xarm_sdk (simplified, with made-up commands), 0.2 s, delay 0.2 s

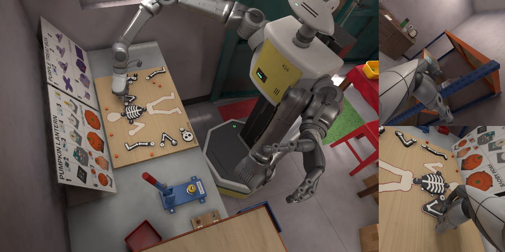R 657 -385 28, -19 -13 -97, 66 71 -22, 3, tips 18 38 122, 19 64 124, 7 49 67, -11 47 60. L 555 377 575, 99 -14 -3, -14 -99 7, 104, tips 9 10 133, 25 -112 135, 7 -113 135, -11 -113 131. Base. Camera 899 434 1108, -34 -40 -85, -85 51 11
right.set_servo_cartesian([656.9, -385.1, 28.1, -167.3, -2.7, 136.5])
right.set_gripper_position(22)
right.move_thumb(17.6, 37.7, 121.9)
right.move_index(18.5, 64.3, 123.7)
right.move_middle(6.7, 48.8, 67.3)
right.move_ring(-10.7, 46.8, 60.1)
left.set_servo_cartesian([555.2, 377.4, 574.9, 109.1, -85.5, 62.9])
left.set_gripper_position(850)
left.move_thumb(8.8, 9.9, 133.1)
left.move_index(24.9, -112.5, 134.8)
left.move_middle(6.5, -112.5, 135.3)
left.move_ring(-11.4, -113.2, 131.3)
base.move(0.0, 0.0, 0.0)

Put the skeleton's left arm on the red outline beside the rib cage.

right.set_servo_cartesian([657.0, -385.5, 26.2, -167.3, -2.7, 136.5])
right.set_gripper_position(0)
right.move_thumb(17.6, 41.7, 120.4)
right.move_index(19.0, 60.8, 122.1)
right.move_middle(6.7, 48.3, 67.7)
right.move_ring(-10.7, 46.4, 60.5)
left.set_servo_cartesian([555.0, 377.5, 574.8, 108.1, -85.4, 64.0])
base.move(0.1, -0.2, 0.0)
